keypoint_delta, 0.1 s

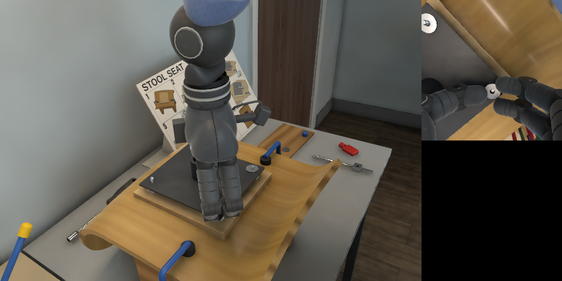R -17 387 424, 0 100 0, 17 0 -99, 8, tips 0 -17 159, 15 14 160, -15 13 160. Base. Camera 625, -4 54 84, 100 7 0

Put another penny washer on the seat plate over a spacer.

R499503500502499492499499508t500504497i500497499m500497499
